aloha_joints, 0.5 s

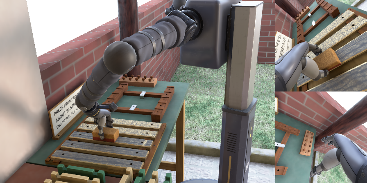R joints 46 70 -37 144 56 -91 61, 407 -253 285, 0 0 -100, 100 0 0, 96, tips 15 -12 123, 21 106 124, 4 106 125, -13 107 122, -28 104 102. L joints 30 89 -73 104 129 -38 -93, 325 385 41, 0 0 -100, -28 96 0, 48, tips 15 -14 124, 24 -77 125, 7 -77 125, -10 -43 56, -22 -42 51. Torso joints 772. Base. Camera -423 1212 691, 52 -76 -39, -83 -55 -5
[0.528, 1.547, -1.277, 1.815, 2.248, -0.656, -1.630, 0.50, 0.015, -0.014, 0.124, 0.024, -0.077, 0.125, 0.007, -0.077, 0.125, -0.010, -0.043, 0.056, -0.022, -0.042, 0.051, 0.795, 1.219, -0.638, 2.508, 0.986, -1.589, 1.073, 1.00, 0.015, -0.012, 0.123, 0.021, 0.106, 0.124, 0.004, 0.106, 0.125, -0.013, 0.107, 0.122, -0.028, 0.104, 0.102, 0.772, 0.000, 0.000, 0.000]

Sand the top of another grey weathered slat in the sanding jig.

[0.736, 1.268, -1.238, 1.380, 2.177, -0.941, -1.601, 0.34, 0.018, -0.059, 0.109, 0.022, -0.055, 0.120, 0.006, -0.055, 0.118, -0.010, -0.043, 0.056, -0.021, -0.042, 0.051, 0.795, 1.216, -0.641, 2.517, 0.981, -1.595, 1.080, 1.00, 0.015, -0.012, 0.123, 0.021, 0.106, 0.124, 0.004, 0.106, 0.125, -0.013, 0.107, 0.122, -0.028, 0.104, 0.102, 0.774, 0.000, 0.000, 0.000]
